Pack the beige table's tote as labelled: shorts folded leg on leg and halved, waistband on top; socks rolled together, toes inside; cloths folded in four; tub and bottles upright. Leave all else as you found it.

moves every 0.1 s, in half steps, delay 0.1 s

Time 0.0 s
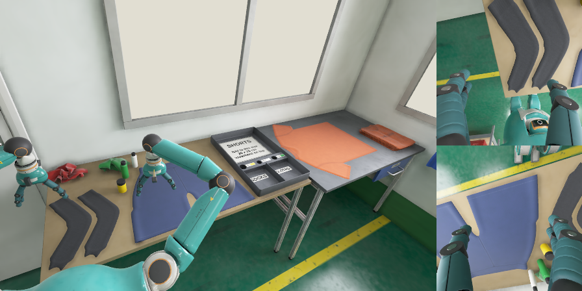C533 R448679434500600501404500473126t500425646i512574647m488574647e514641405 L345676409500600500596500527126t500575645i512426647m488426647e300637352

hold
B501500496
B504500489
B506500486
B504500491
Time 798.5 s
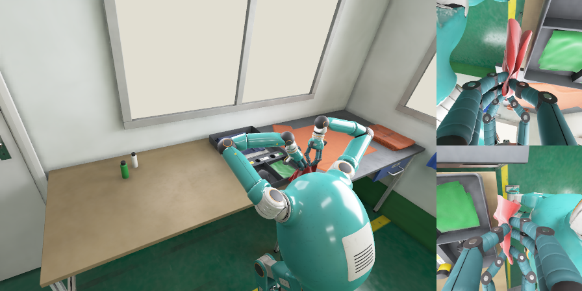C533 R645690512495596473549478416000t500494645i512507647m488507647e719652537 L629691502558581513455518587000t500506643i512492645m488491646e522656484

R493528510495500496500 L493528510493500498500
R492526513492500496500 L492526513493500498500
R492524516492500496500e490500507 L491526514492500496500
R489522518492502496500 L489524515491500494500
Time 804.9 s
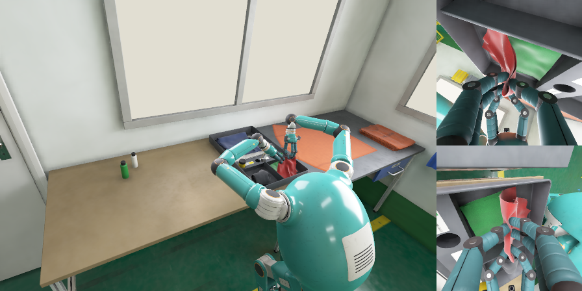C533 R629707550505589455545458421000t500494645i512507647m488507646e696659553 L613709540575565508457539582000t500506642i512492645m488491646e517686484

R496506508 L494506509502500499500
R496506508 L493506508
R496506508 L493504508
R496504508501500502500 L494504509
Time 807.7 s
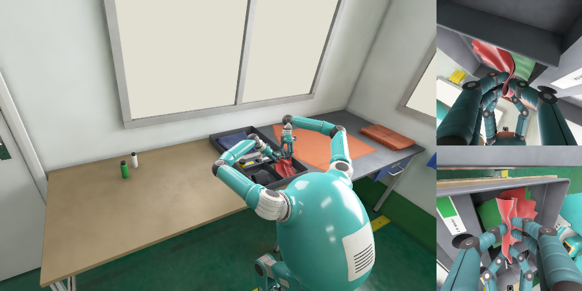C533 R626711555504590456545459421006t500487646i512511647m488511646e693662555 L609713546575565509457538582000t500506643i512492645m488491646e518688485

Rt500498500
Rm500501500 Lm500517492
Rt500497500i500504500m500503500
Ri500503500
hold
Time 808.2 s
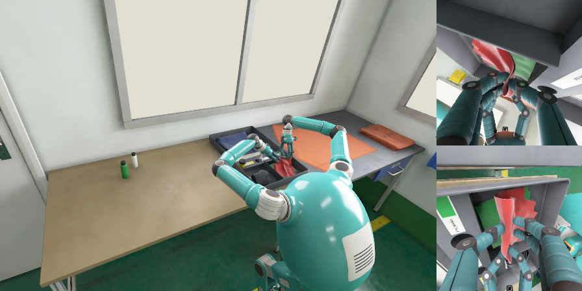C533 R626711555504590456545459421016t500483645i512516646m488516646e693662555 L609713546575565509457538582000t500506643i512492645m488491646e518688485

hold
R502500499503500500500t500496500i500504500m500504500
R506500498507500502500t500497500
R508500497509500506500t500494500i500506500m500506500
R508502497509498506500i500505500
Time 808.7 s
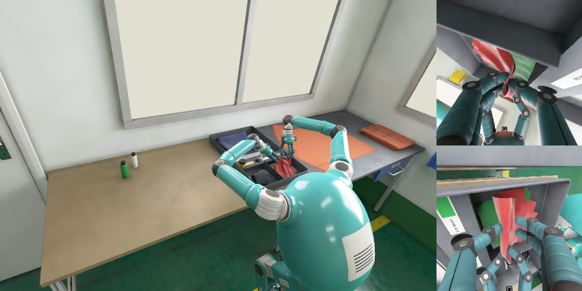C533 R627712555502592460546464419024t500479645i512520647m488520646e696661553 L609713546575565509457538582000t500506643i512492645m488491646e518688485

R506502498509498506500t500494500i500507500m500507500e520490490
R507502500511500505500i500505500
R509502499511500505500t500494500i500507500m500507500
R508502497509500506500t500495500
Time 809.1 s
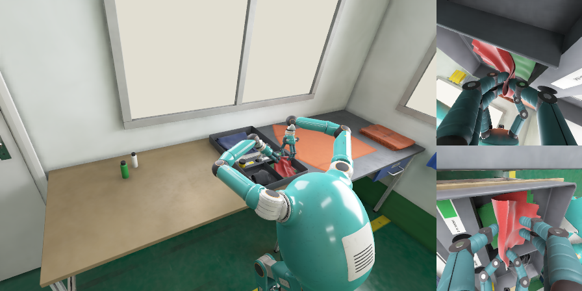C533 R628712554499595467548472417037t500473646i512527647m488527646e700660551 L609713546575565509457538582000t500506643i512492645m488491646e518688485

R508502497509500506500t500494500i500506500m500506500
R508502497511500505500m500504500
R506502498511500505500t500495500i500505500m500505500
R506502498511500505500
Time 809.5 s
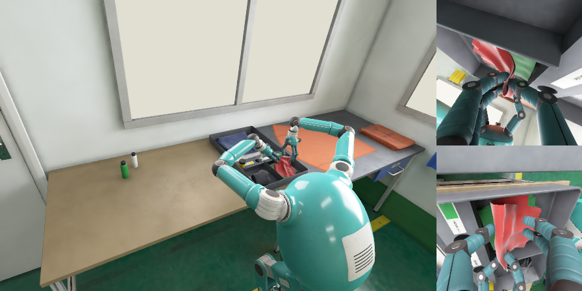C533 R629713554496597474549479415047t500467646i512532647m488532646e704659549 L609713546575565509457538582000t500506643i512492645m488491646e518688485

R504504499511500505500t500495500i500505500m500505500
R506504501511500505500
R504502499509500506500
Ri500501500
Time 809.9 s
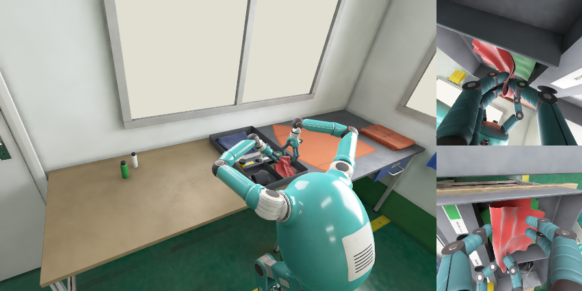C533 R630713554492598482549488414057t500463645i512536647m488536646e708659547 L609713546575565509457538582000t500506643i512492645m488491646e518688485

R502500499
hold
hold
R496496505503500500500t500502500i500498500m500498500
R495494511506500501500t500505500i500497500m500497500
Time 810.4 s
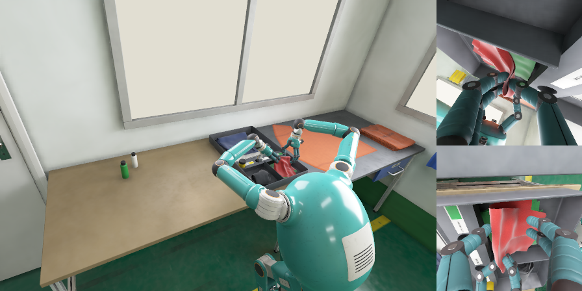C533 R630713554491598484549490414057t500462645i512537647m488537646e708659547 L609713546575565509457538582000t500506643i512492645m488491646e518688485

R495492514507500500500t500503500
R497492512507500500500t500505500i500496500m500496500
R496496508506500501500t500513497i500490498m500490498
R496500505504500502500t500505500i500495500m500495500
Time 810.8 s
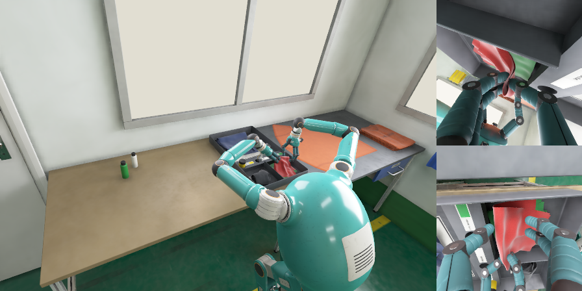C533 R630712557491599489549494413050t500467646i512533647m488533646e708658547 L609713546575565509457538582000t500506643i512492645m488491646e518688485

R496500505502500503500i500496500m500496500
R498500507502500503500t500503500i500497500m500498500
R496502505504500502500t500501501i500498501m500498501
R498502504t500505499i500497500m500497500
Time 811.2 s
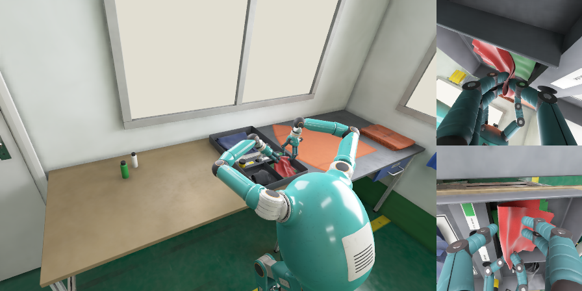C533 R629712558489599491549498413036t500474645i512527646m488527646e708658547 L609713546575565509457538582000t500506643i512492645m488491646e518688485

R498500504503500500500t500511497i500491498m500491498
R496500505t500501500i500499500m500499500
R498500504501500502500t500507499i500494499m500494499
Rt500495502i500502501m500501501
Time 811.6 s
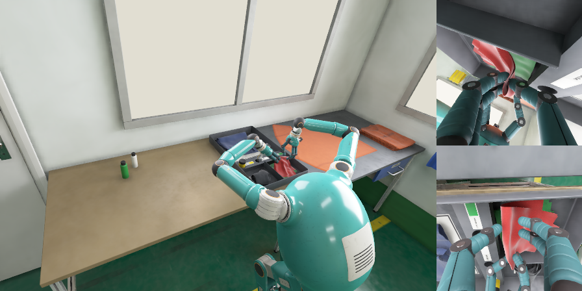C533 R628712559488599493549499413027t500479644i512523646m488523646e708658547 L609713546575565509457538582000t500506643i512492645m488491646e518688485

Ri500501501
Rm500502501
hold
R499504498
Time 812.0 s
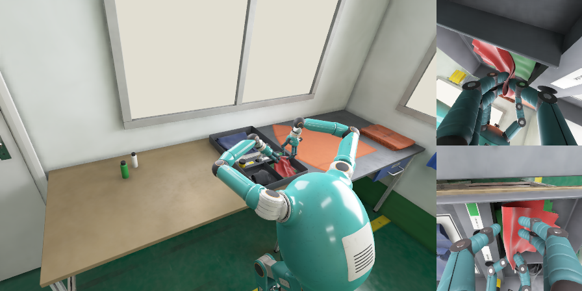C533 R628712559488599493549500413030t500476645i512523647m488523646e708658547 L609713546575565509457538582000t500506643i512492645m488491646e518688485

R499510498
R500512500
R500510500
R500510500
